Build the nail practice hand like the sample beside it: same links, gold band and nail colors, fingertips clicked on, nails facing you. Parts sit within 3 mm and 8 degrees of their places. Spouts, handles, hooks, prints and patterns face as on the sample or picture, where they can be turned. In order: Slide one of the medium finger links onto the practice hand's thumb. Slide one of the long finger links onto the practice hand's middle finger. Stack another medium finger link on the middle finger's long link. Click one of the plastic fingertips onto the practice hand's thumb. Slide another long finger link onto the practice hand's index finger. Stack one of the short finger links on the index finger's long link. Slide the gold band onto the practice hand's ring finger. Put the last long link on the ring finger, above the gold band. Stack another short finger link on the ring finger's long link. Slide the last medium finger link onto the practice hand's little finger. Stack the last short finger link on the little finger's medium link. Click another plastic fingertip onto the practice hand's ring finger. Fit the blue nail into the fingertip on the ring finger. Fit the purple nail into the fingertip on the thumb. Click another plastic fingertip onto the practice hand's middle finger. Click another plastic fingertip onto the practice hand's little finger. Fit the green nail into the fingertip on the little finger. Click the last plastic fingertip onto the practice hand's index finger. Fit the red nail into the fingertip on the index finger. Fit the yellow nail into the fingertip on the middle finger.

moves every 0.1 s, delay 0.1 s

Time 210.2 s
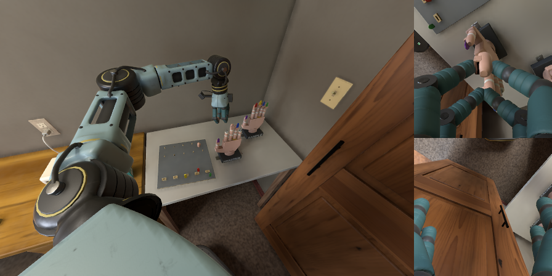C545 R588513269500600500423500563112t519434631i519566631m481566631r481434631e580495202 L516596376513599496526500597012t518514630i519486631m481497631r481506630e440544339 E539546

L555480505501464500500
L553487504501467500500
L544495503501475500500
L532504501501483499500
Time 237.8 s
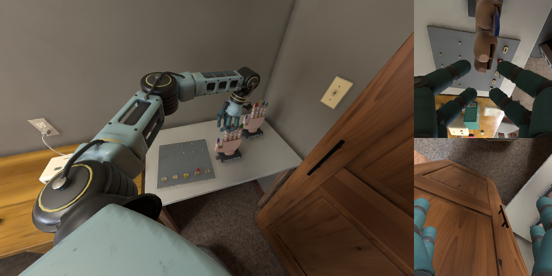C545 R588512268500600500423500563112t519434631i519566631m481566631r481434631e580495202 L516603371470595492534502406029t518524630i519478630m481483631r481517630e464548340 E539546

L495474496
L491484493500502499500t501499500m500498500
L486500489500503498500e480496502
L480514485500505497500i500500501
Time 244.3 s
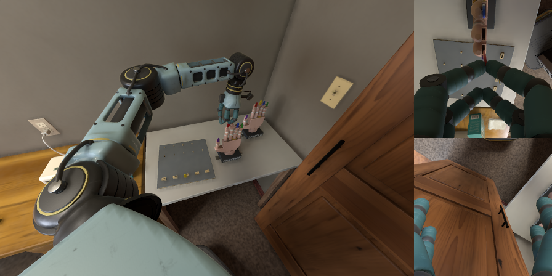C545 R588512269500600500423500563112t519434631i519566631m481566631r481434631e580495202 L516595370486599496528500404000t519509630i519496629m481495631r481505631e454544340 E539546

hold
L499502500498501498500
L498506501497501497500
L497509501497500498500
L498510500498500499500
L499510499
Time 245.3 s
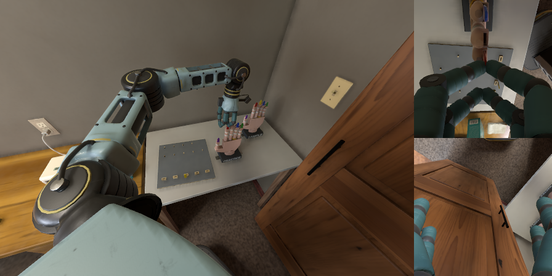C545 R588512269500600500423500563112t519434631i519566631m481566631r481434631e580495203 L516600371489599492527496404000t519509630i519496629m481495631r481505631e453546341 E539546

hold
L499505500
hold
hold
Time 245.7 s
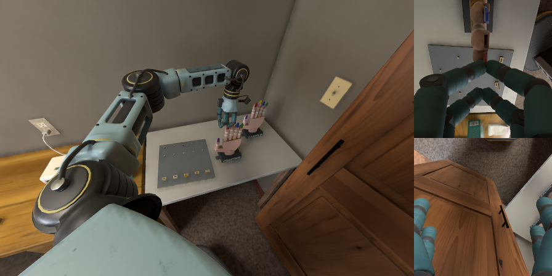C545 R588512269500600500423500563112t519434631i519566631m481566631r481434631e580495203 L516601371489599493527496404000t519509629i519497629m481495631r481505631e454547341 E539546

L499501499t500494498i500510496m500513494r500487494
L499498498t500499500i500499500m500500501r500501500
Lt500502500i500498500m500498500r500502500
L499498499t500504500i500496500m500496500r500504500
L499493499m500497499
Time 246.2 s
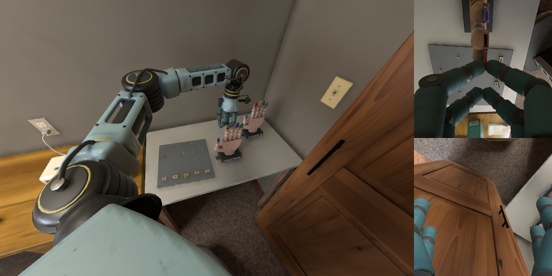C545 R588512269499600500423500563112t519434631i519566631m481566631r481434631e580495203 L516600371489599492527496404000t519510630i519495630m481493632r481507632e453546341 E539546

L499485498
L499476497i500496500m500495499r500506499
L498473497t500499501i500495501m500495500e501486498
L495480495t500500501i500495501e498489499
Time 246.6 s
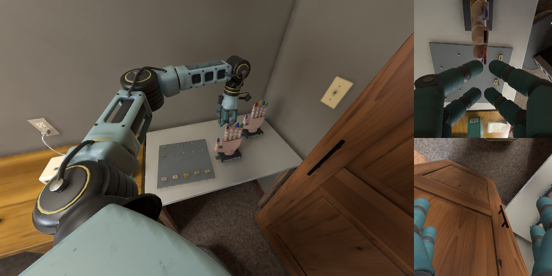C545 R588512269500600500423500563112t519434631i519566631m481566631r481434631e580495202 L516596371489599492527496404006t519514630i519492629m481490631r481510631e453545340 E539546

L490492492500500501500i500496501r500502500
L481509487500499502500
L473522482500499503500i500498501
L466532477500499504500
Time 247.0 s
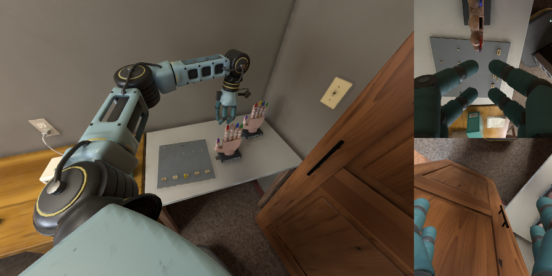C545 R588513269499600500423500563112t519434631i519566631m481566631r481434631e580495202 L513593368488599493527496404010t519514631i519487630m481486631r481514631e450543340 E539546

L462538474499499504500
L461541472499499504500
L460542471499499504500
L460541471499499505500
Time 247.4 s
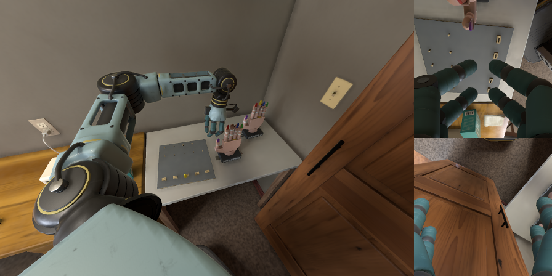C545 R588512269499600500423500563112t519434631i519566631m481566631r481434631e580495202 L501605360484598493529498404012t519514631i519486631m481486631r481514631e437548339 E539546

L460541471499499505500
L460541472499499505500
L460542472499499504500
L460542472499499505500
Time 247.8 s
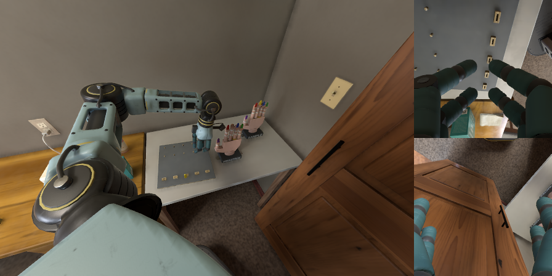C545 R588512269499600500423500563112t519434631i519566631m481566631r481434631e580495202 L486620351478597492530499405012t519514631i519486631m481486631r481514631e426553335 E539546

L461542472500499505500
L463542474500498504500
L467541476500499503500
L476535483500499502500
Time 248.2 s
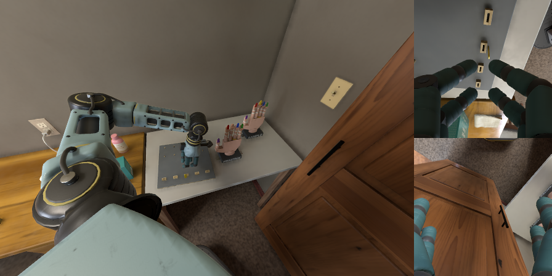C545 R588512269499600500423500563112t519434631i519566631m481566631r481434631e580495202 L473635342473596491531500405012t519514631i519486631m481486631r481514631e417557330 E539546

L486527489
L493516495500500501500
hold
hold
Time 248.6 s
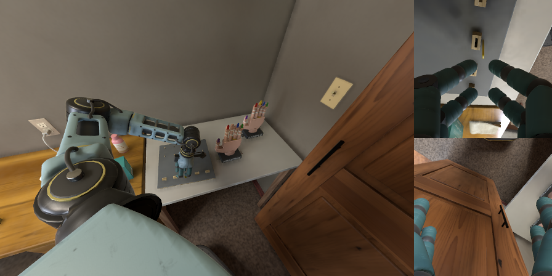C545 R588512269500600500423500563112t519434631i519566631m481566631r481434631e580495202 L466646337471595491532500405012t519514631i519486631m481486631r481514631e415559329 E539546

hold
hold
hold
L501499499
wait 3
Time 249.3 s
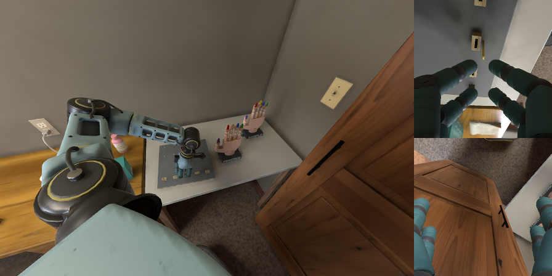C545 R588513269500600500423500563112t519434631i519566631m481566631r481434631e580495202 L466646337471595491532500405012t519514631i519486631m481486631r481514631e415559329 E539546

L500507499499498500500
L500513498
L500513498499498500500e507500505
hold
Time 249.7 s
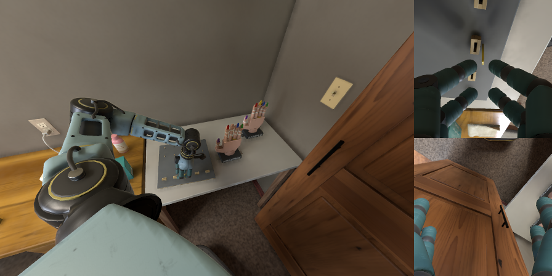C545 R588512269500600500423500563112t519434631i519566631m481566631r481434631e580495202 L466649337471595489533500406012t519514631i519486631m481486631r481514631e416560330 E539546

hold
hold
hold
L499500499t500496500i500505500m500505500r500495500
L500501499
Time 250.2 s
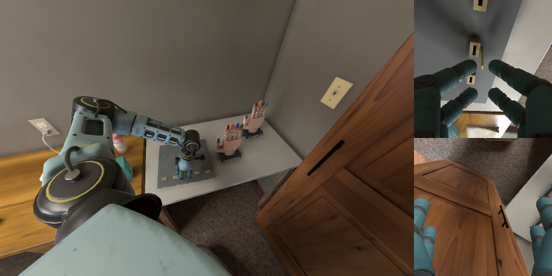C545 R588512269500600500423500563112t519434631i519566631m481566631r481434631e580495202 L466650337471595489534499406012t519514631i519486631m481486631r481514631e417559330 E539546

L500501499t500495500i500505500m500505500
Lt500495500i500505500m500505500r500495500
L500500499t500495500i500505500m500505500r500495500
Lt500495500i500505500m500505500r500495500
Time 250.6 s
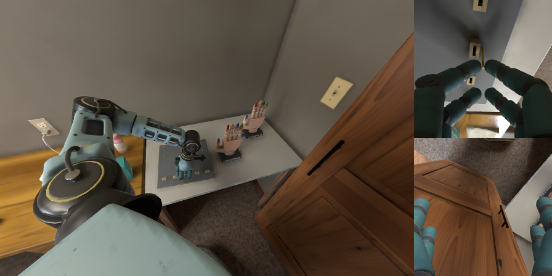C545 R588512269500600500423500563112t519434631i519566631m481566631r481434631e580495202 L466651337471595489534499406001t519509631i519491631m481491631r481509631e417560330 E539546

Lt500497499i500505498m500504498r500496498
Lt500492495i500514492m500513493r500488493
Lt500487492i500523486m500521487r500480488
L500499499t500485492i500524486m500522487r500479487
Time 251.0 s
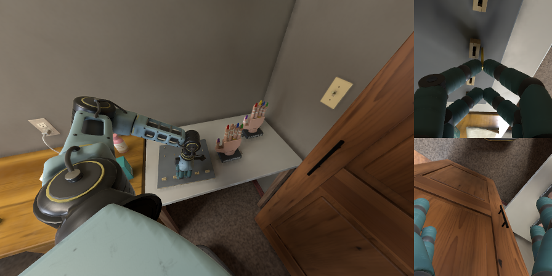C545 R588512269500600500423500563112t519434631i519566631m481566631r481434631e580495203 L466651337471595489534499406000t519507631i519492632m481494631r481506631e417560330 E539546

L500494499r500479488
L500487499
L503477501
L508468504
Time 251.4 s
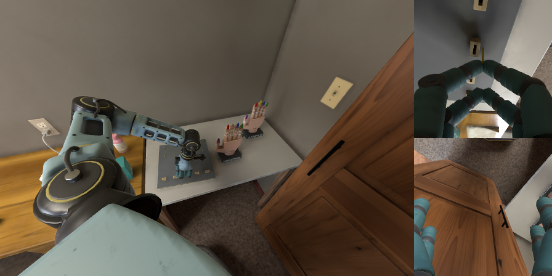C545 R588512269500600500423500563112t519434631i519566631m481566631r481434631e580495202 L466649337471595489534499406000t519506630i519493631m481495630r481505630e416559330 E539546

L518461510
L527456515500501501500
L534454520
L537454522500502500500
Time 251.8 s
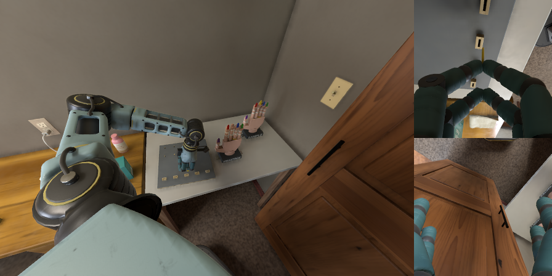C545 R588512269500600500423500563112t519434631i519566631m481566631r481434631e580495203 L472637340471595489534499406000t519506630i519493631m481495630r481505630e417557331 E539546

L538454522
L538454522500502500500
L538454522e538483514
L539455522501502500500
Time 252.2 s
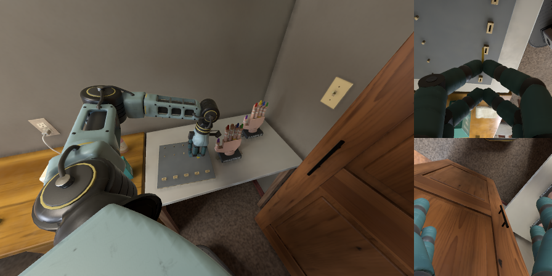C545 R588512269500600500423500563112t519434631i519566631m481566631r481434631e580495202 L484621348471595490532499405000t519506630i519493631m481495630r481505630e427553336 E539546

L539455522
L538455522501502500500
L538455522500502500500
L538456522e546479502
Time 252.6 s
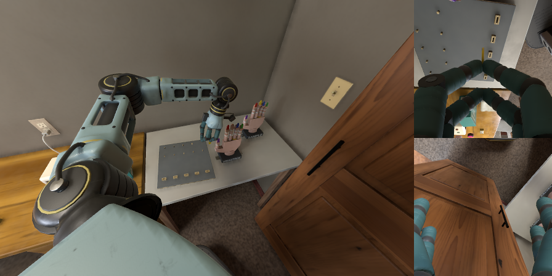C545 R588512269500600500423500563112t519434631i519566631m481566631r481434631e580495202 L498605357471595490530500405000t519506630i519493631m481495630r481505630e440547339 E539546

L539457522500502500500e548474497
L538459522e552471493
L536468521e550479490
L532479519502501500500
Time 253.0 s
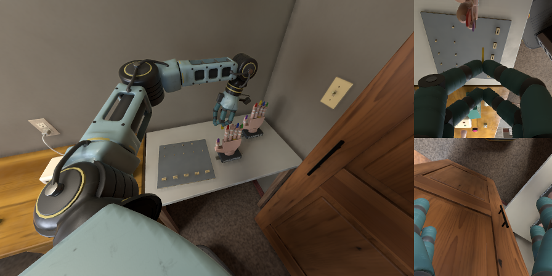C545 R588512269500600500423500563112t519434631i519566631m481566631r481434631e580495202 L511590365470595490528499404000t519506630i519493631m481495630r481505630e457539339 E539546

L526495515
L519507511
L510517506
L504519503
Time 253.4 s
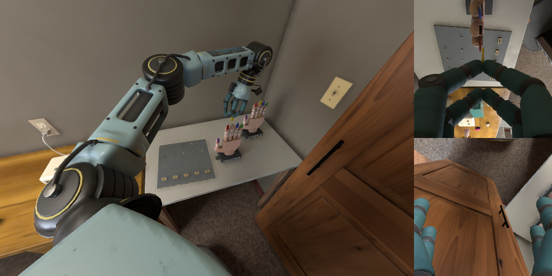C545 R588512269500600500423500563112t519434631i519566631m481566631r481434631e579495202 L521586371470595491527499404000t519506630i519493631m481495630r481505630e471537336 E539546

L500515500
hold
L499502499
hold
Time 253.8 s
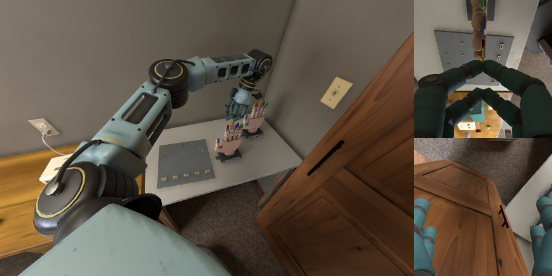C545 R588512268500600500423500563112t519434631i519566631m481566631r481434631e580495202 L522592372470595492527500404000t519506630i519493631m481495630r481505630e473540336 E539546

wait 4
L498500499
hold
hold
hold
L498502498501503494500
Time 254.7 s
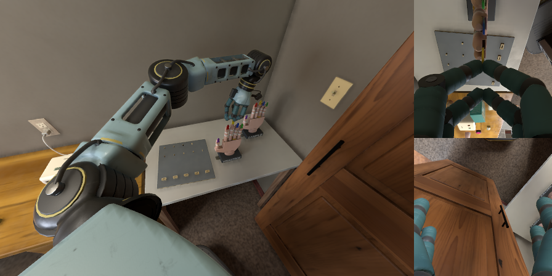C545 R588512269500600500423500563112t519434631i519566631m481566631r481434631e580495202 L522592372470595492527500404000t519506630i519493631m481495630r481505630e473540337 E539546

L497505498503506489500
L497507498503506489500
L498507498
L499508499
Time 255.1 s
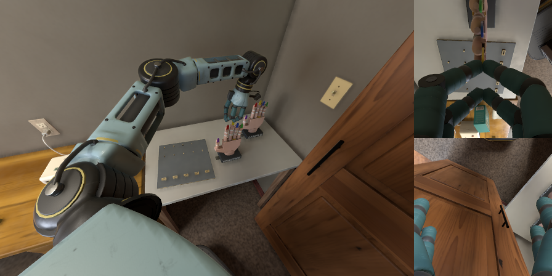C545 R588512268499600500423500563112t519434631i519566631m481566631r481434631e580495202 L522594372478598496522500402000t519506630i519493631m481495630r481505630e465540338 E539546

L500509500
L500509501
L499508501
L499507500
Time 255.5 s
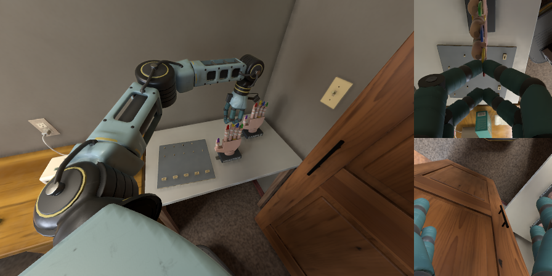C545 R588512269499600500423500563112t519434631i519566631m481566631r481434631e580495202 L522596372481598496521500402000t519506630i519493631m481495630r481505630e464541339 E539546

hold
L500507501
hold
hold
